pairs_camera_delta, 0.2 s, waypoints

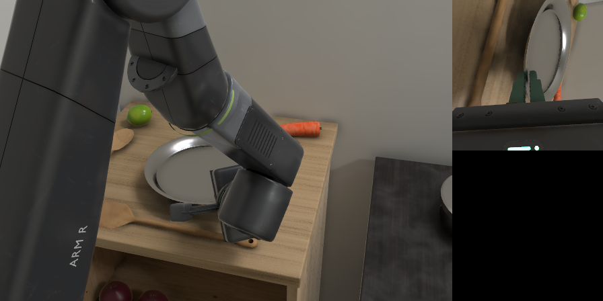R -7 85 840, -19 6 98, -20 -98 2, 6. Camera 1400, -5 -83 -55

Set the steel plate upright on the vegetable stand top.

position x=+0 y=-8 z=-5 rotation rx=+1.0 ry=-0.3 rz=+0.3 grip=-6
